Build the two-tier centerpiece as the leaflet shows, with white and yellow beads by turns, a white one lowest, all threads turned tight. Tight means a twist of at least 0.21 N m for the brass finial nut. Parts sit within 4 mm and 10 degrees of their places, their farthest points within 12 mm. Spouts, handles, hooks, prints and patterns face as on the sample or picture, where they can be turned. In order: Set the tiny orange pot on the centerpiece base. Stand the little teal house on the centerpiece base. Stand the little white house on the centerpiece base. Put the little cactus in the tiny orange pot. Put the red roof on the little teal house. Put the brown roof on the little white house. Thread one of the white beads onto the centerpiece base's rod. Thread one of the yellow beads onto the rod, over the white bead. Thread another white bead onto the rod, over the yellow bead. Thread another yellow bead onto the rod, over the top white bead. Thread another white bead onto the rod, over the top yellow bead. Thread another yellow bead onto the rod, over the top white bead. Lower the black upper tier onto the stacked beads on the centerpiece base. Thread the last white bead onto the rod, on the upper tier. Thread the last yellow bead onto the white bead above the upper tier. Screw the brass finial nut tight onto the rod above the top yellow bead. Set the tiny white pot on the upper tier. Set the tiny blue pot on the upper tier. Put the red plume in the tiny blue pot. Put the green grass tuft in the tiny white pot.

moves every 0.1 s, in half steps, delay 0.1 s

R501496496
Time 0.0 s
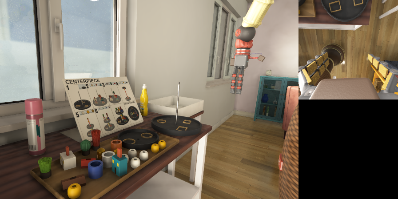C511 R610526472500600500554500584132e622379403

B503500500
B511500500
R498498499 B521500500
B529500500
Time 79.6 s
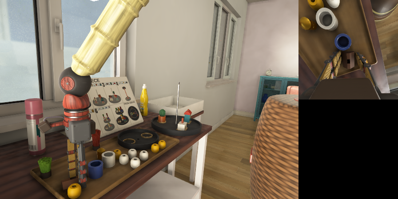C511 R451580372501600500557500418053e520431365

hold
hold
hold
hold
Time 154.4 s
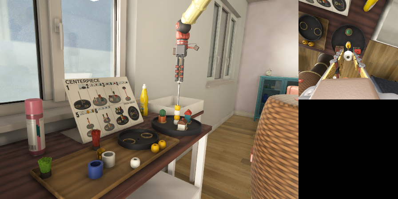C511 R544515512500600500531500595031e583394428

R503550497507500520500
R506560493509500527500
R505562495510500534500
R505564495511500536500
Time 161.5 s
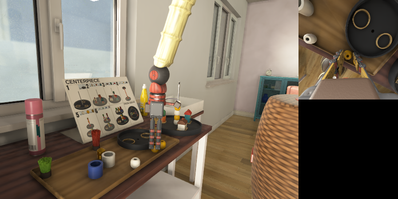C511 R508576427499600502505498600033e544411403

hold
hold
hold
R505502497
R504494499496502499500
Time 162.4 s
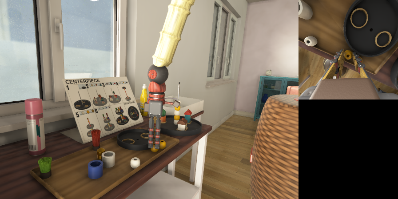C511 R508575427500600501513499599030e545410403

R494498492500538500500
R494496492499536502500
R496498493499532502500
R497500495500524500513
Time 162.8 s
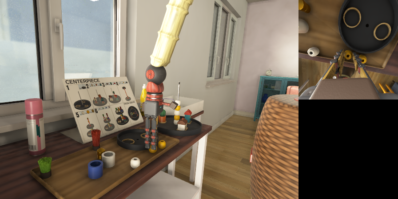C511 R506575425500600500539500592030e544411402

R499500498500514500500
hold
hold
hold
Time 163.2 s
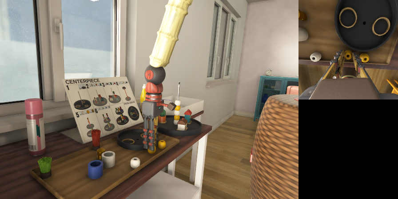C511 R505576424500600500550500587030e543411401

hold
hold
hold
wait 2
R504500501500506500500
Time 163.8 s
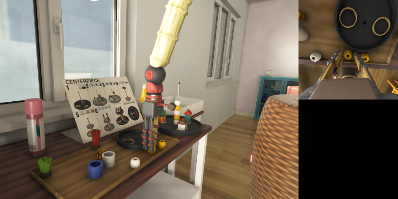C511 R505576424500600500549500587043e543411401

R502506499500510500500
R502512499500508500500
R502514499500504500500
R504510501
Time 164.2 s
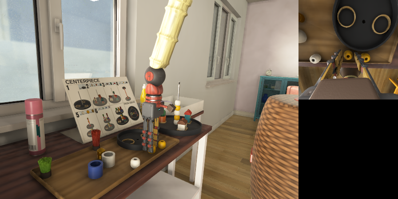C511 R505578424500600500554500584043e542413402

hold
hold
R502496499499500502486
hold
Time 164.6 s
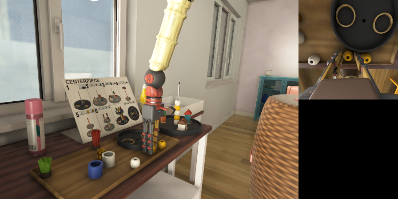C511 R505579424501600500554500584043e542414402

hold
hold
hold
hold
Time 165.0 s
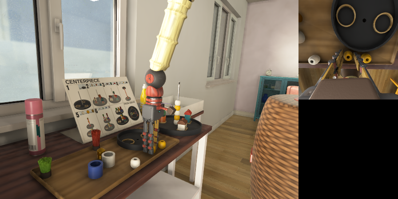C511 R505579424500600500554500584034e542414402

hold
hold
R502476501
R503454503
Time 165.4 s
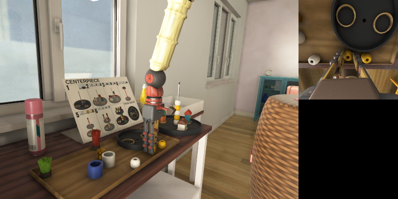C511 R505579424500600500554500584031e542414402

R505426512
R513410522
R518404542
R525412561
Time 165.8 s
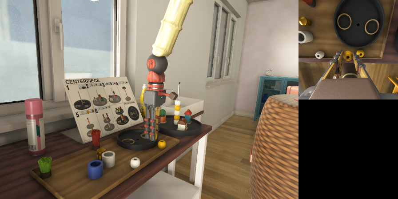C511 R507563427499600500554500584031e548403400

R530422574
R532428581
R533432587
R534436588
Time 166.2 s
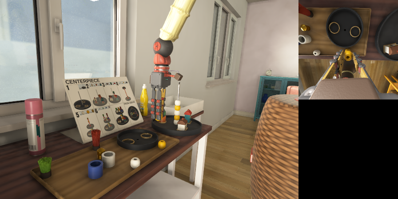C511 R512549441499600500554501584031e559393403

R536440588
R536440588
R536440590
R536442588
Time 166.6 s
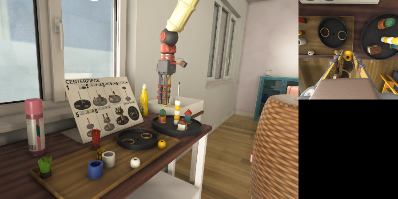C511 R519536459499600500554501584031e568389408

R536442588
R536440588
R534440588
R535442586
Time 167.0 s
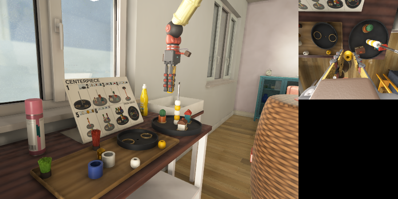C511 R528523481500600499554501584031e575387414

R535442586
R535440586
R535440586
R534444584
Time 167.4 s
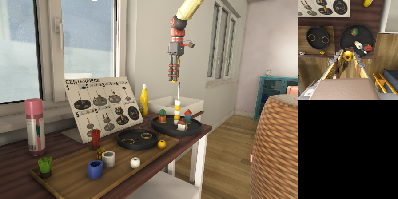C511 R536511500500600499554501584031e580388420

R529460570
R521478551
R511502528
R504518507
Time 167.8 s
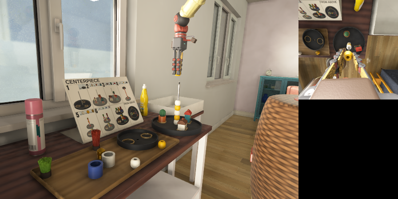C511 R541504514500600499554501584031e583391427

R503518497
R501504496
hold
hold
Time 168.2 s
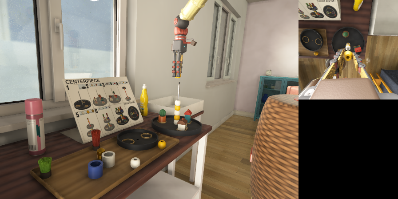C511 R541508515500600500554500584031e583393428

hold
hold
R499496496
R500494492
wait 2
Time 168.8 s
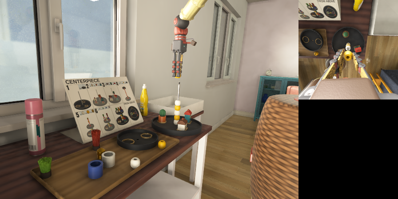C511 R541508514500600500554500584031e583393428

hold
hold
R508506494
R516516488
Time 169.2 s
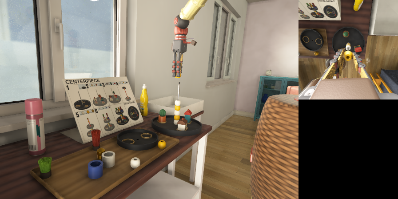C511 R541507514500600500554500584031e583393428

R516522488
R511520490
R506520493
R501524496
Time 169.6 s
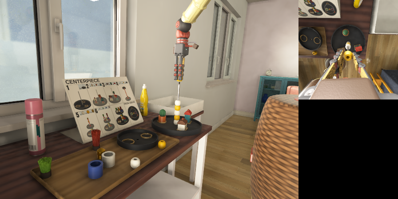C511 R544513512500600500554500584031e584393428

R499538496
R501554496
R501564496
R501566498
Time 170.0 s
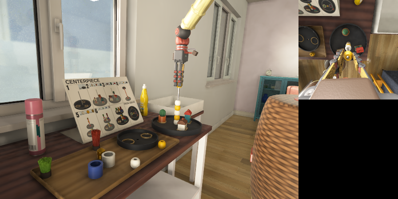C511 R544521512500600500554500584031e582397431

R501566496
R501560496
R501546496
R501528496
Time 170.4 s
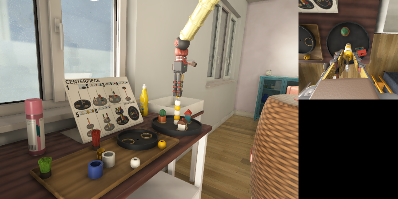C511 R544537512500600499554500584031e580404435

R501510498
hold
hold
hold
hold
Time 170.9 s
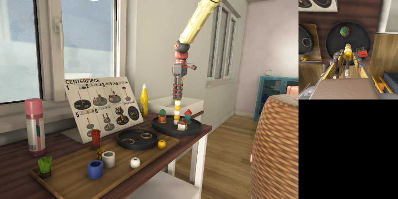C511 R544540512500600500554500584031e580406437

R501496496500500500511
hold
hold
hold
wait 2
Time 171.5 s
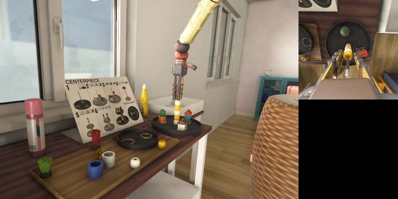C511 R544540512500600500554500584043e580406437

hold
hold
R501476498
R496454501
R478432511
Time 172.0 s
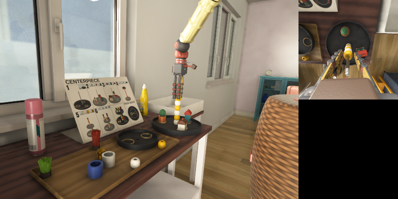C511 R544537512500600500554500584042e580405436

R464430519500500500478
R464438519
R473458509500498500500
R473486486500494500500
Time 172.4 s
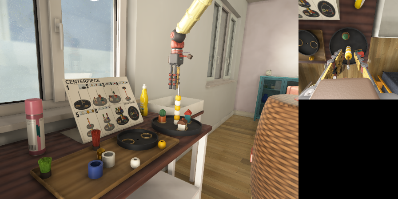C511 R538525516500600500554500584042e579402434

R462508465500488500500
R447530442500482500500
R433542432502476501500
R427550426502474501500
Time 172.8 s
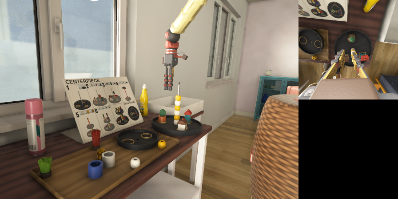C511 R528528509500600500545500589021e574402432

R427550426500476500500
R428548429499476502500
R430550428499476502500
R430552428499474502500
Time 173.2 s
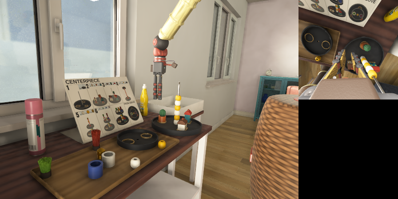C511 R512540494501600500528500596020e564406427

R430554429500476500500
R433562434500478500500
R438570438499478502500
R449580449499482502500
